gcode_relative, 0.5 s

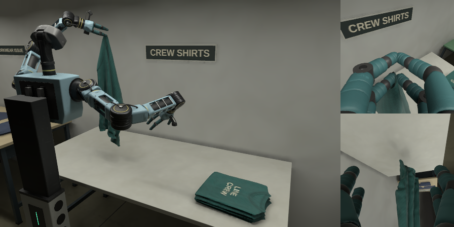R 305 -497 407, 31 61 -72, -89 45 0, 107, tips 19 -62 132, 19 61 133, -19 61 133, -19 -61 133. L 468 -57 900, 73 -59 -34, -63 -78 0, 0, tips 19 4 131, 19 -4 133, -19 -8 133, -19 5 132. Base. Camera -858 -1077 865, 87 38 -30, 40 -92 -2

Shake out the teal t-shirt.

T1 G91 G1 X17.1 Y63.8 Z-34.3 A3.2 B-2.2 C-4.9 S90.8
T1 M100 (thumb) 0.0 6.6 0.0
T1 M100 (index) 0.0 -8.2 0.4
T1 M100 (middle) 0.0 -8.2 0.4
T1 M100 (ring) 0.0 8.2 0.4
T2 G91 G1 X23.4 Y3.0 Z-2.7 A-0.8 B-1.2 C3.9 S0.0
